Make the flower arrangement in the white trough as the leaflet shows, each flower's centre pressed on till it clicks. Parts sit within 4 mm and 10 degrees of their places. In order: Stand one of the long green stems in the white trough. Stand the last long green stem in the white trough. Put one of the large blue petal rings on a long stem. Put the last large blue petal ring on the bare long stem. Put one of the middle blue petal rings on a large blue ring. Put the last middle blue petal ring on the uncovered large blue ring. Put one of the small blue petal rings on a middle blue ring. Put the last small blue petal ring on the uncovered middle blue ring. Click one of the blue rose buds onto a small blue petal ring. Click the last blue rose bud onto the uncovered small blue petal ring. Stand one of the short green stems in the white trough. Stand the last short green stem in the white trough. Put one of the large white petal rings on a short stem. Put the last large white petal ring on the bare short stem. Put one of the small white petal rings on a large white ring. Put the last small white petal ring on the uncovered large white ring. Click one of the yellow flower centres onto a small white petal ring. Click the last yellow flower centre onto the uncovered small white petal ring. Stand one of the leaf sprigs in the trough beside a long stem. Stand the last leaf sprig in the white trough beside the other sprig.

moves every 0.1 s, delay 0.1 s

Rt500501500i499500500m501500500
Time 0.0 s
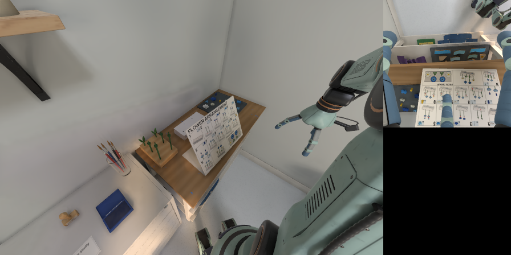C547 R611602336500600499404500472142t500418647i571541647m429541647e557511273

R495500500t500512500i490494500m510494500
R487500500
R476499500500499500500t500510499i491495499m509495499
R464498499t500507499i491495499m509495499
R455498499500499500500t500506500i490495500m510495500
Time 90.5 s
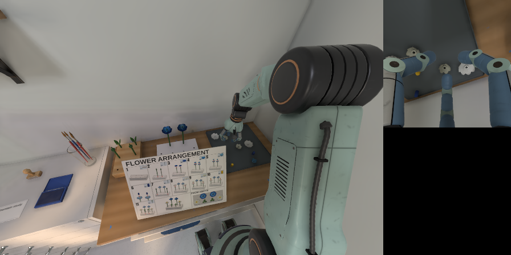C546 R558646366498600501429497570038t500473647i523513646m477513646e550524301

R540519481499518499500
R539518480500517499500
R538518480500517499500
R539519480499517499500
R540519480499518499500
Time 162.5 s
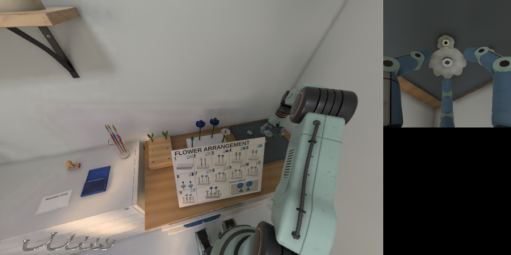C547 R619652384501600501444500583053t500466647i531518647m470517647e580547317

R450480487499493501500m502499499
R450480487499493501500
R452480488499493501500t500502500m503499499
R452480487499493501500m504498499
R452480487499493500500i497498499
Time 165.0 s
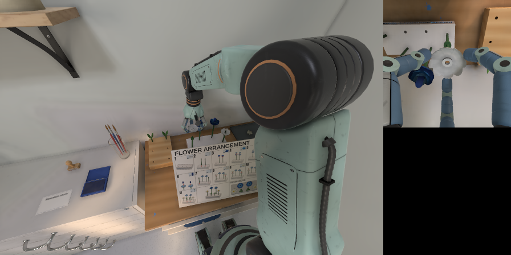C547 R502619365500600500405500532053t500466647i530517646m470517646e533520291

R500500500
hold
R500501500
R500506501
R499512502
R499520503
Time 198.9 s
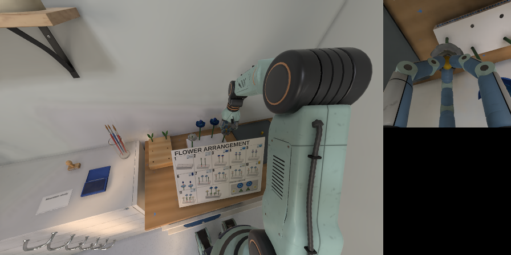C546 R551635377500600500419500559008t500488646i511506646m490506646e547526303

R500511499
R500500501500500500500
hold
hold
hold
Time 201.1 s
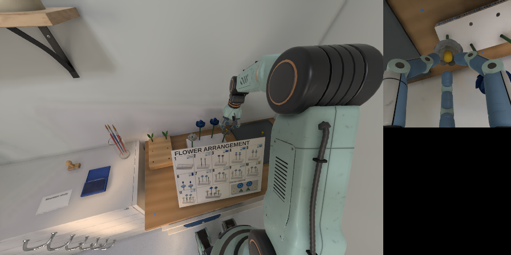C546 R552627377500600501419499559026t500479646i518510647m482510647e548523299

R528505519499505500500
R535515524500506500500
R538518526501505500500
R541519526501505499500
R541520525500506499500
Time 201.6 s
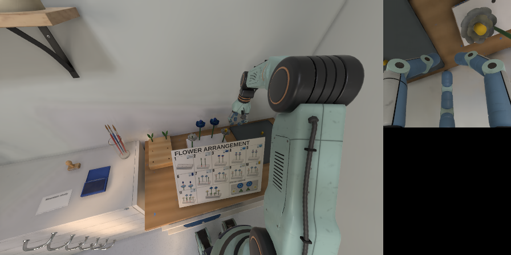C547 R569631388499600500425500566026t500479646i519510647m482510647e556534311

R542521524500506500500
R543522522501506500500
R543522518501506499500
R543523515501506499500
R544524512501506499500
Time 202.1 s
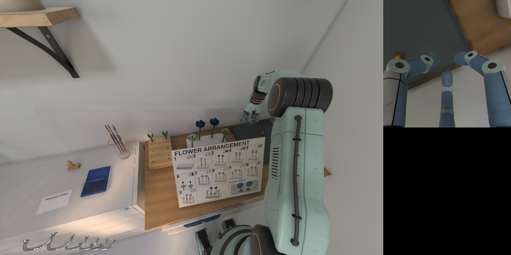C547 R592643400500600499433500574026t500479646i519510647m482510647e569551323

R545525509501505500500
R545525505501505500500
R544525502501506499500
R541524500500505499500
R537522499500504499500
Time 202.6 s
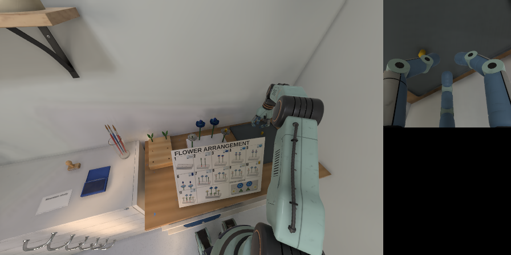C546 R617657403500600500441500581026t500479646i519510647m482510647e583569328

R527516500501503500500
R516509500501502500500
R507504499
hold
R500500500
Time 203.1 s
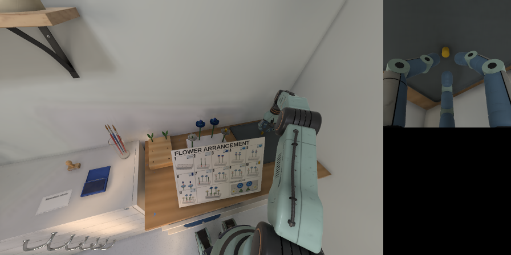C547 R627663402500600500444500583026t500479646i519510647m482510647e588575328

hold
R500501500
R501505500
R501509500500501500500
R501515500
R501517500
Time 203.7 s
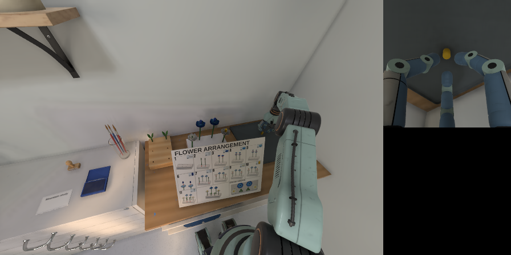C547 R628666402500600500445500583026t500479646i519510647m482510647e588578329

R501515500
R500510500
R500505501
hold
R500500500
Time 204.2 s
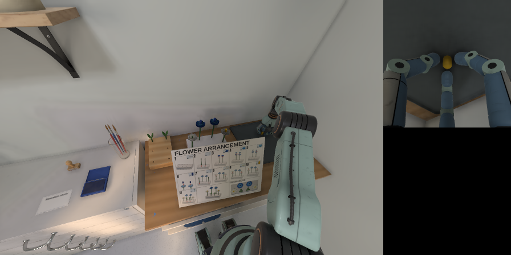C547 R628672402500600500445500583026t500479646i519510647m482510647e589581329

hold
Rt500504500i495497500m505497500
hold
R499500499t500504501i495497500m505497500
Rt500504500i494497499m505497499
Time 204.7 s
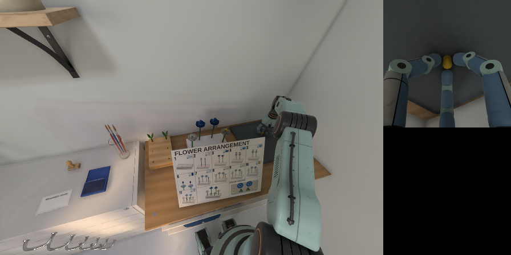C547 R628672402500600500445500583018t500483646i515508647m486508647e588580329

R500500500t500505500i495497500m505497500
Rt500506500i495497500m504497500
Rt500503499i496498498m504498498
Rt500508495i489494493m510494493
Rt500512492i483490488m516491488
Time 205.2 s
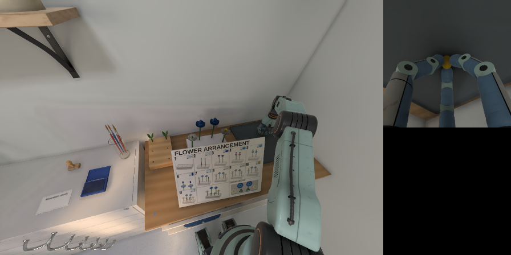C546 R628671402500600500445500583010t500486647i511506647m489506647e588580329

Rt500513492i482490488m517490488
R500498500i483491489m516491490
R500491500
R499482500
R497468498
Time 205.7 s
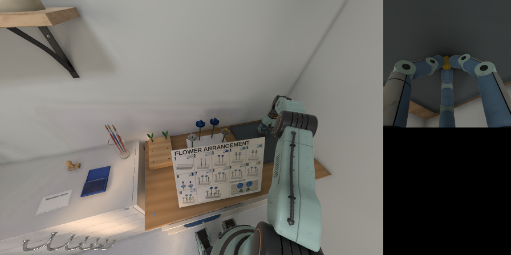C547 R628669402500600500445500583008t500487646i510506646m490506646e588578329

R493458495
R482457490500498500500
R471463484499495500500
R461472478499493500500
R455480475499493500500
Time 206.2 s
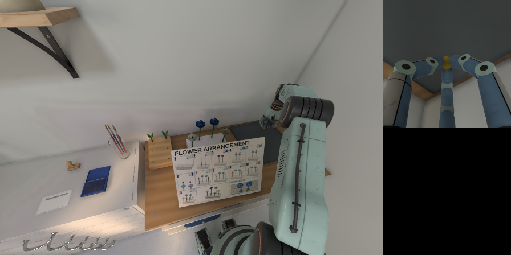C547 R618649397500600501441500581008t500487646i510506646m490506646e579554322

R454485474499493500500
R454487474499492500500
R453488474499492501500
R453488474499493501500
R453487475499493500500
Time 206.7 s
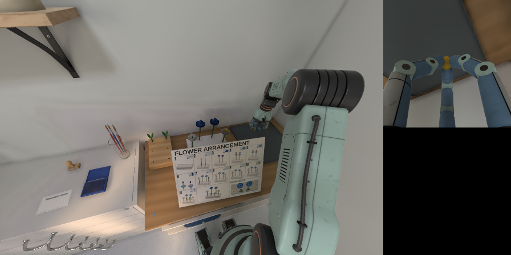C546 R593641383500600500430500572008t500487646i510506646m490506646e564533310

R452486476500492500500
R451486479500492501500
R450486482499492501500
R450486485499493501500
R449486486499493501500
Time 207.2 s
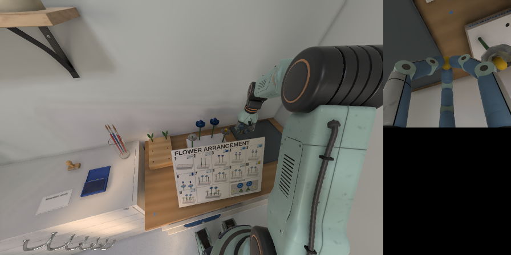C546 R566633371501600501420500560008t500487646i510506646m490506646e551522297

R448485488499493500500
R448485491499493500500t500512494i483490489
R448485495499493501500
R448485497500493501500
R448485498500493501500
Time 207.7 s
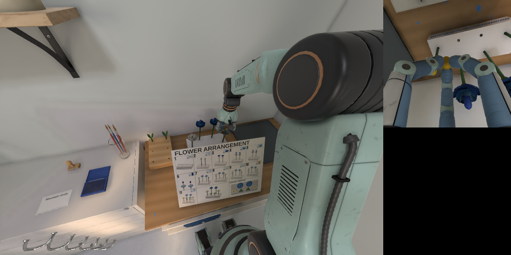C546 R537625366501600500413501549008t500487646i510505646m490506646e542518290

R449485498499493501500
R447484499499492501500
R449488500500492501500
R456499500500492501500
R467511500500493501500
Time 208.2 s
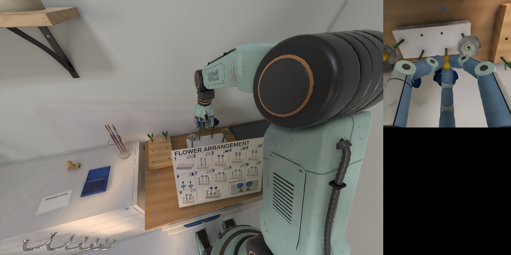C546 R509617366501600500407501536008t500487646i510505646m490506646e534520291

R481518500500495501500
R493516500500497501500
R499510500500498501500
hold
hold
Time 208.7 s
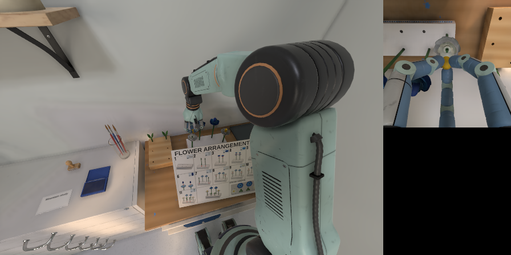C547 R502624366500600500404500529008t500487646i510505646m490506646e532522293

hold
R500506501
R500512501
R499515502i483490488m515490491
R499514502
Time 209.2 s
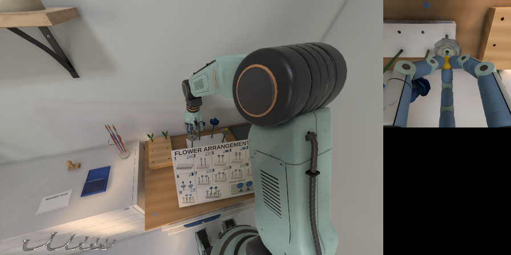C547 R502629366500600500404500529008t500487646i510505646m490506646e531523295

R499512501
R500510500
R500508500
R500506500
R500504500
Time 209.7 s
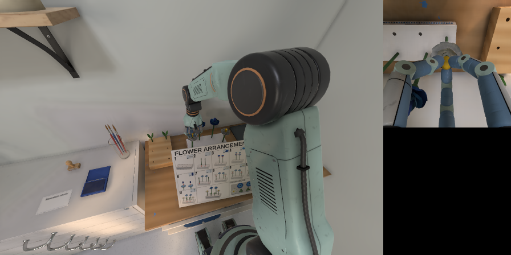C547 R501634366500600500404500529008t500487646i510505646m489505646e530525298

hold
hold
hold
R500501500
R500503500
R500505500
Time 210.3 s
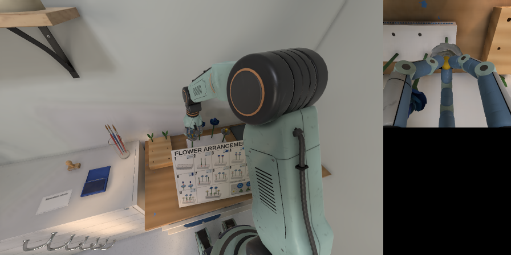C546 R501635366500600500404500529008t500487646i510505646m489505646e530525298

R500506500
R500507499
R500509499
R500511500i485490490m516491490
R500500501500500500500
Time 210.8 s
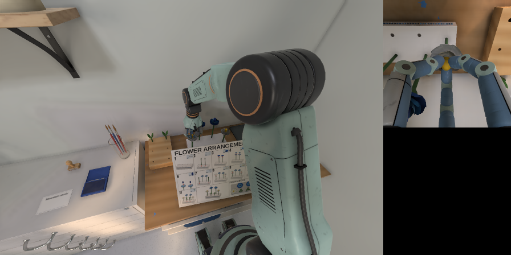C546 R501636367500600501404499529008t500487646i510505645m490505645e530525299

R500500500t500513493i484491490
hold
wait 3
R500500500t500512494i485492491m514492491
R500498500t500505498i493496497m507496497
Rt500499500i501500500m499500500
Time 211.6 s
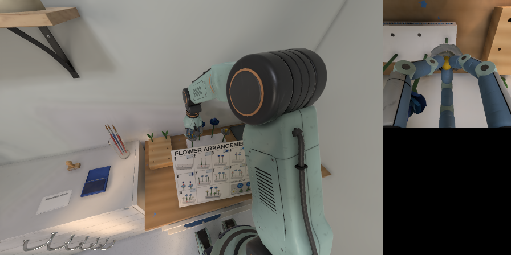C546 R502635366500600500404500529008t500487646i510506646m490506646e530525298

Rt500497500i502501500m498501500
Rt500497499i503502499m497502499
hold
Rt500499500m498501500
Ri502502501m498501501
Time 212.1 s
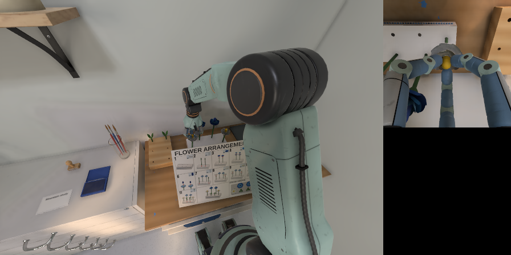C547 R501635366500600500404499529016t500483645i513507645m487508645e530525298

Rt500499501m498501501
Ri502501501m498501501
hold
hold
R500491500i499500500m501500500
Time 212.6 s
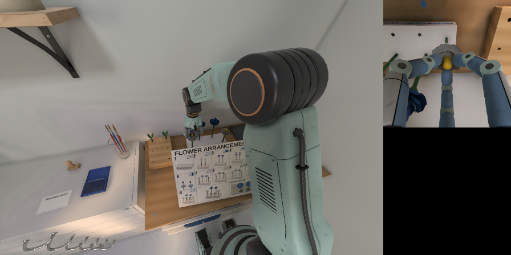C546 R501635366500600500404499529019t500482646i515509646m485509646e530525298

R499482500i500501500m500501500
R495474501500499499500
R490471502500497499500i501500500m499500500
R487478503501491498500
R487489502503486497500
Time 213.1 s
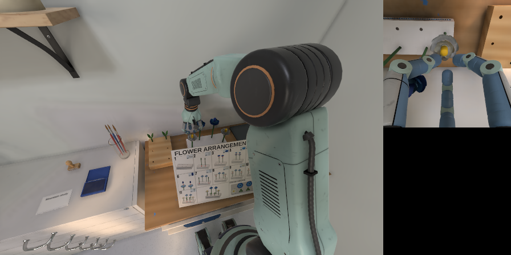C546 R499623367501600501403500526020t500482646i515509646m484509646e530523294

R484494503503483496500
R481494504503482496500
R480494505504483497500
R479494504504482497500
R478494504504482496500
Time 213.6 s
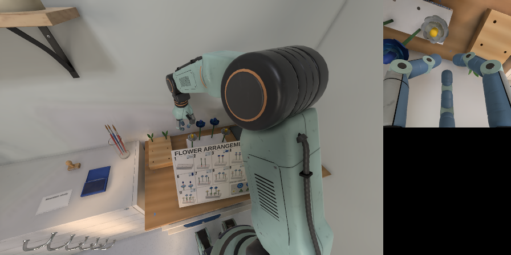C547 R489619369506599508400506494020t500482646i516509646m484509646e526524294

R478495504504482496500
R479495505504482497500
R480495504504482497500
R482496504503483496500
R483498504503483496500
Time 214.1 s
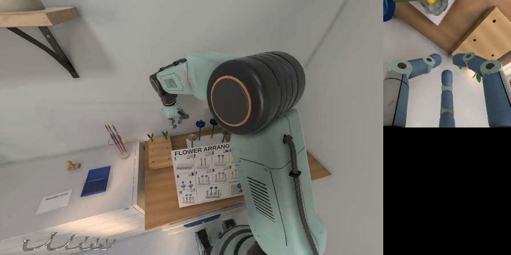C547 R478616372509598518409515461020t500482646i516509646m484509646e520526294

R483499503504483497500
R485500502504482497500
R487502502504482497500
R488504503504482497500
R489505503504482496500
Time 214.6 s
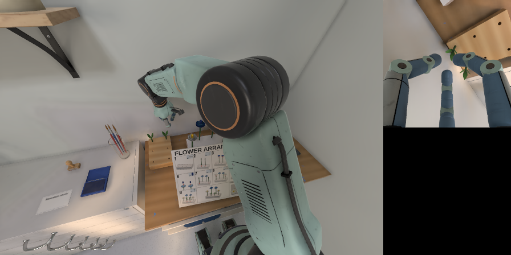C546 R469617374508596527428524434020t500482646i516509646m484509646e517527294

R489507502504483496500
R489509502504483497500
R490511502504482497500
R492513502504482496500
R494514501504482496500
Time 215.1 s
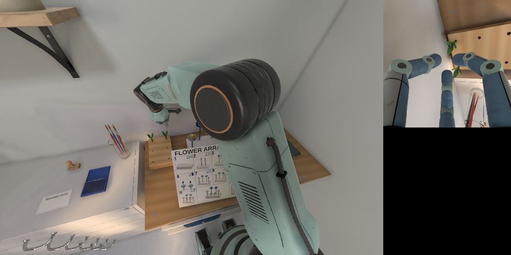C547 R463621375504593535456533417020t500482646i516509646m484509646e515528294

R495516501504482497500
R496518501504482497500
R498520500503482496500
R499521500503483496500
R500521500504483497500
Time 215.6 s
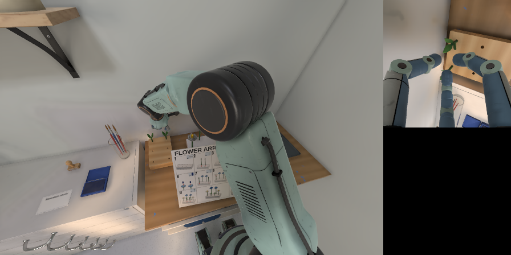C547 R461631376497591541489541409020t500482646i516509646m484509646e514529295

R500522500504483497500
R500521500504483497500
R501519500503485497500
R501514500502489498500
R501509500501493499500
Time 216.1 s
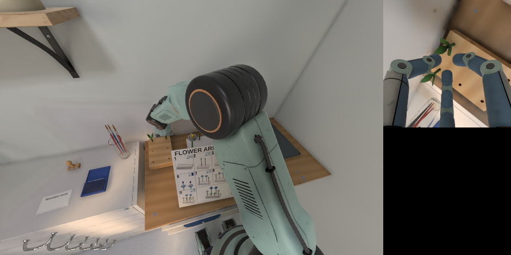C547 R461642376489589545519546413020t500482646i516509646m484509646e513531297

R500504500
R500501500501499500500
hold
R500500500500500500500
R500500500
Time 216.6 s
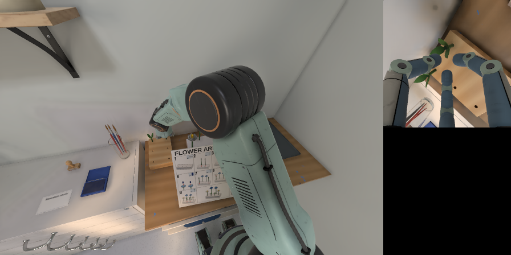C546 R461644376488588545524547415020t500482646i516509646m484509646e513532298

hold
hold
R500504501
R500509503500501500500
R499515506
R499518508500501500500
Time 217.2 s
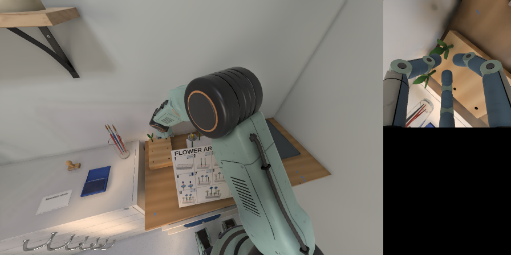C546 R461646377488588545523547415020t500482646i516509646m484509646e512534300

R499515507
R499509504
R500504502
R500502501
hold
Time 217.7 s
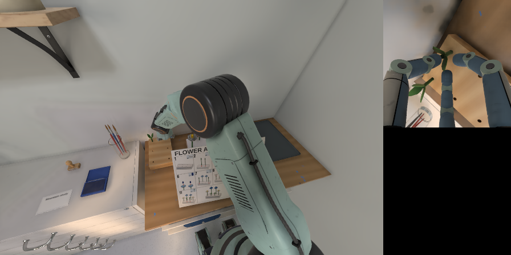C546 R461652379488588545522547415020t500482646i516509646m484509646e510537302

hold
Rt500504500i496498500m504498500
hold
Rt500504500i496498500m504498500
Rt500504500i496498500m504498500
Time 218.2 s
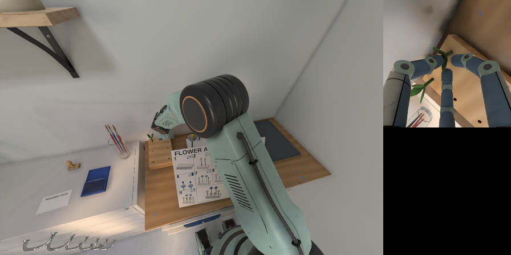C547 R460652379488588545522547415012t500486646i512507646m487507647e510537302

Rt500504500i496498500m504498500
Rt500504500i496498500m504498500
Rt500504500i496498500m504497500
Rt500505500i496497500m505497500
Rt500501499i499499499m502499499
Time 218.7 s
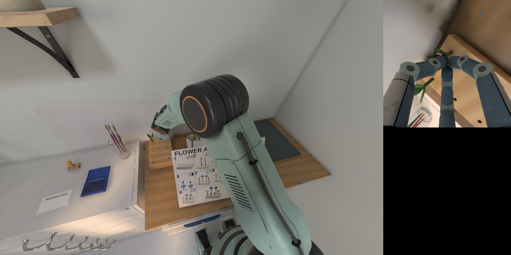C546 R460652379488588546522547415003t500490647i508505647m492505647e510537302

Rt500504497i495497496m505497496
Rt500507495i491494493m509494493
R500500501t500509495i489493493m509494493
R500498501i490494494m508494495
R500491500
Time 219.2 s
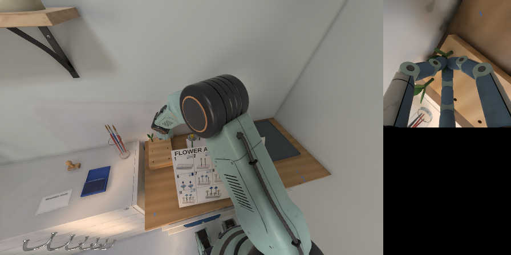C547 R460652380488588545522547415000t500491646i507504646m494504645e510537302

R500482499
R500468499i491494495
R500456500
R500449500
R500447499
